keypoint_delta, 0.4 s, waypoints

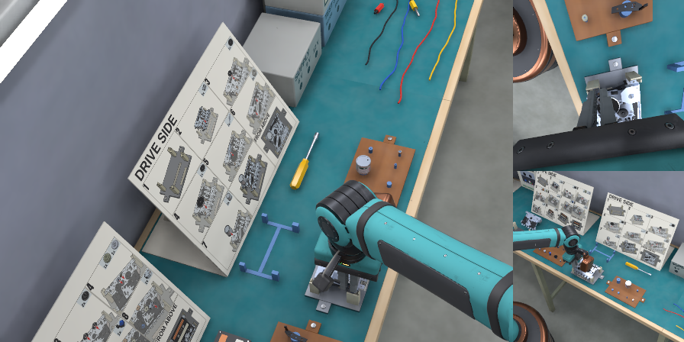R 47 1169 640, 0 100 0, -93 0 37, 7. Camera 2014, -8 79 61, 99 10 0

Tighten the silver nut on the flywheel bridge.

R498499500511500487491500514
